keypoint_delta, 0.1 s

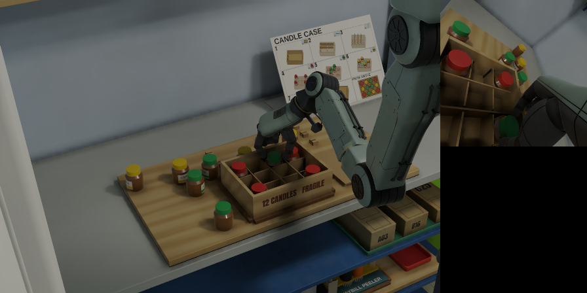R 113 936 1420, 2 98 19, -99 -1 12, 27, tips 20 25 149, 20 88 150, 8 54 76, -14 51 67. Base. Camera 1860, -2 54 84, 100 5 0

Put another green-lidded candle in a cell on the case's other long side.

R495479502504500496495500497t500496500i500504500m500499507r500499506 B500500500
